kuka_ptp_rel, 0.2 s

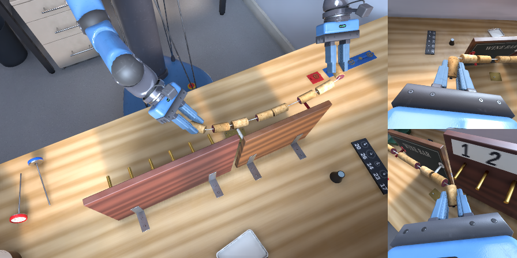R joints 3 4 108 27 -68 148, 599 -148 192, 68 38 -63, 49 -87 0, 23. L joints 17 21 90 34 -72 137, 691 275 222, 70 -35 -62, -45 -89 0, 23. Torso joints 656. Base. Camera 880 -308 811, -39 22 -89, 55 83 -4

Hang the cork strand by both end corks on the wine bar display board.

R: PTP_REL {A1 0.03, A2 1.43, A3 -2.67, A4 -0.07, A5 1.04, A6 -0.85}
R: GRIP(0.4)
L: PTP_REL {A1 -1.03, A2 2.63, A3 -3.14, A4 -0.52, A5 0.97, A6 0.54}
L: GRIP(0.0)
